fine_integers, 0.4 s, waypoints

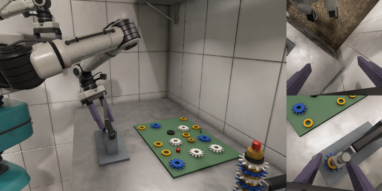R 374 -245 919, 0 -42 -91, -100 0 0, 67. L 427 107 1200, 0 0 -100, 0 100 0, 128. Base. Camera -247 -697 1272, 88 38 -29, 39 -92 -1
37392,-24481,91937,19832,-19782,4384,6684,42729,10684,119997,-25,31410,-12,12800,0,0,0

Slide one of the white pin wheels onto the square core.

37407,-25493,106466,19815,-19804,4392,6680,42729,10687,119998,-25,31410,-13,12800,0,0,2
